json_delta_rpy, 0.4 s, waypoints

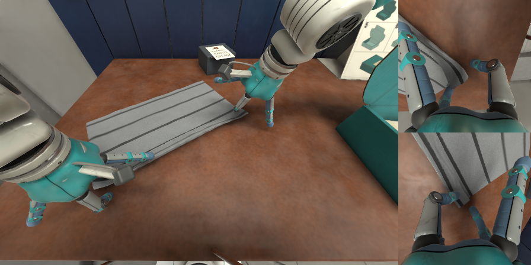R 440 -117 50, 31 16 -94, 75 -65 14, 30, tips 0 -22 123, 94 0 111, 0 22 123, -92 0 112. L 228 181 28, 5 4 -100, -81 -59 -6, 30, tips 0 22 123, 96 0 108, 0 -22 123, -96 0 109. Base. Head 0 52. Camera 151 0 288, 62 0 -79, 0 -100 0

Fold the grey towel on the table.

{"right": {"position": {"x": -10.8, "y": -9.5, "z": 1.2}, "rotation": {"roll": 0.0, "pitch": 0.1, "yaw": 0.0}, "thumb": {"thumb_x": 0.0, "thumb_y": -0.1, "thumb_z": -0.2}, "index": {"index_x": 3.3, "index_y": 0.0, "index_z": -3.2}, "middle": {"middle_x": 0.0, "middle_y": -0.2, "middle_z": 0.0}, "ring": {"ring_x": -2.0, "ring_y": 0.0, "ring_z": -2.0}}, "left": {"position": {"x": -12.5, "y": -6.6, "z": -0.1}, "rotation": {"roll": 0.5, "pitch": -0.3, "yaw": -0.1}, "thumb": {"thumb_x": 0.0, "thumb_y": -0.2, "thumb_z": -0.1}, "index": {"index_x": 0.5, "index_y": 0.0, "index_z": -0.5}, "middle": {"middle_x": 0.0, "middle_y": 0.1, "middle_z": 0.0}, "ring": {"ring_x": -0.2, "ring_y": 0.0, "ring_z": -0.2}}}
